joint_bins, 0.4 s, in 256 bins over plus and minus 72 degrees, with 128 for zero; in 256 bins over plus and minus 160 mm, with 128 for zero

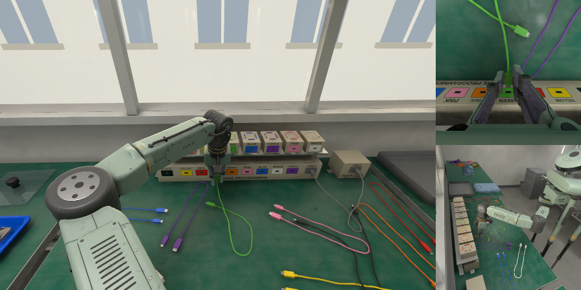R joints -63 100 89 92 -94 -84 -46, 786 162 63, 14 4 -99, -27 96 0, 16. Torso joints 597. Base. Camera 243 22 567, 82 21 -54, 25 -97 0

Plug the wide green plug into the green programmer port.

129 128 128 127 128 128 128 0 128 128 128 128
